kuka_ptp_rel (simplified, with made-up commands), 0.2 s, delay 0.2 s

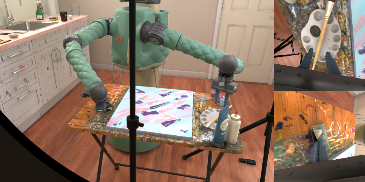R joints 90 -15 -108 51 -59 113 -61, 718 282 23, -53 -40 -74, -59 -45 67, 3. L joints -41 67 59 106 76 -108 -13, 441 835 96, 0 0 -100, -14 -99 0, 36. Torso joints 482. Camera 1556 1085 667, -74 -51 -43, -57 82 0

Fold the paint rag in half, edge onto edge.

R: PTP_REL {A1 -0.05, A2 0.45, A3 0.19, A4 0.10, A5 0.39, A6 -0.19, A7 0.97}
R: GRIP(28.3)
